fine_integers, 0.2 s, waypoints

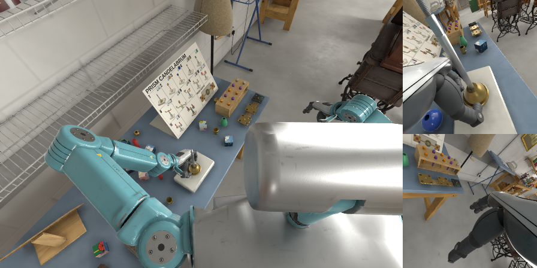R 479 -316 201, 0 0 -100, 100 0 0, 96, tips 15 -12 123, 21 106 124, 4 106 125. L 397 184 54, -16 -32 -93, -91 40 1, 37, tips 15 -11 113, 15 -82 113, 6 -43 74. Base. Camera 15 162 875, 56 -3 -83, -9 -100 -3
47898,-31613,20056,22198,22229,2,9600,1501,-1200,12308,2122,10562,12426,403,10632,12533,39704,18433,5353,15388,-23574,2662,3676,1517,-1104,11258,1497,-8217,11337,644,-4344,7422,0,0,0

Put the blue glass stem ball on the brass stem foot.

47875,-31606,20088,22195,22225,3,9600,1500,-1198,12308,2123,10560,12426,403,10630,12534,40299,19499,8446,15378,-23569,2654,3673,1551,-1178,11287,1521,-8239,11394,645,-4335,7512,11,-8,1
